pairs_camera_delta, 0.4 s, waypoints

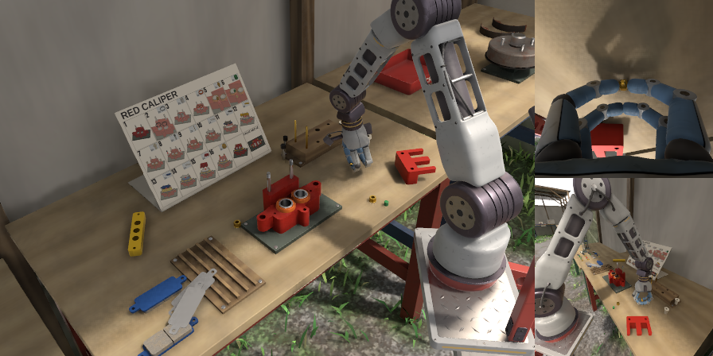R 278 -41 1531, 23 74 63, -21 -59 78, 9, tips 18 -13 131, 18 12 130, -18 5 131, -18 -8 131. Base. Camera 1752, -5 -79 -61

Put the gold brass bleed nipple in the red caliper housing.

position x=+2 y=-4 z=-1 rotation rx=-2.4 ry=-6.5 rz=+8.7 grip=-9 thumb thumb_x=+0 thumb_y=+2 thumb_z=-1 index index_x=+0 index_y=-3 index_z=-1 middle middle_x=+0 middle_y=-5 middle_z=-2 ring ring_x=+0 ring_y=+3 ring_z=-2 | base forward=+0 left=+0 turn_left=+0.0
